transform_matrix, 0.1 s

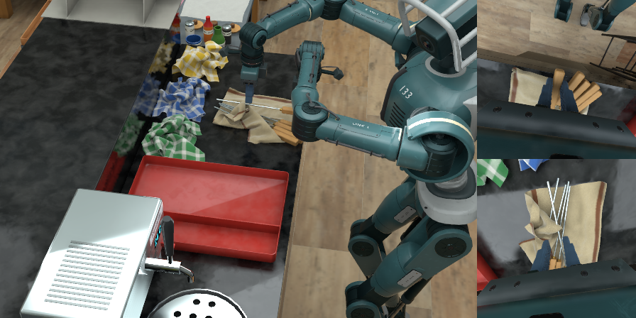R 541 -129 87, 2 0 -100, 0 -100 0, 25. L 373 -132 47, 1 1 -100, 2 100 1, 16. Base. Camera 341 1548 1359, 10 -73 -67, -99 -15 1
right matrix: 1.000 -0.001 0.025 0.541 -0.001 -1.000 0.002 -0.129 0.025 -0.002 -1.000 0.087; gripper: 0.025
left matrix: -1.000 0.024 0.010 0.373 0.025 1.000 0.006 -0.132 -0.010 0.006 -1.000 0.047; gripper: 0.016
base: 0.000 0.000 0.000

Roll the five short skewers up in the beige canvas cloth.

right matrix: 1.000 -0.001 0.025 0.539 -0.001 -1.000 0.003 -0.131 0.025 -0.003 -1.000 0.074
left matrix: -1.000 0.025 0.011 0.373 0.025 1.000 0.006 -0.132 -0.011 0.006 -1.000 0.048; gripper: 0.009
